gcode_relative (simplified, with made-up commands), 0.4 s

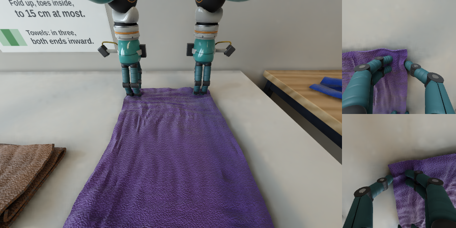R 598 -89 838, -2 0 -100, -100 2 2, 25, tips 0 -21 145, 12 21 146, -12 21 146. L 587 111 839, -1 1 -100, 100 -3 -1, 25, tips 0 21 146, 12 -21 146, -12 -21 146. Base. Head 0 39. Camera 193 0 1055, 78 0 -63, 0 -100 0

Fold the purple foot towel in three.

T1 G91 G1 X-5.6 Y0.4 Z0.9 A0.0 B0.0 C0.0 S10.9
T1 M100 (thumb) 0.0 5.6 0.0
T1 M100 (index) 0.0 -4.9 -0.2
T1 M100 (middle) 0.0 -4.9 -0.2
T2 G91 G1 X-5.6 Y-0.2 Z-0.2 A0.0 B0.0 C0.0 S11.5
T2 M100 (thumb) 0.0 -5.3 0.0
T2 M100 (index) 0.0 4.4 0.6
T2 M100 (middle) 0.0 3.9 -0.4
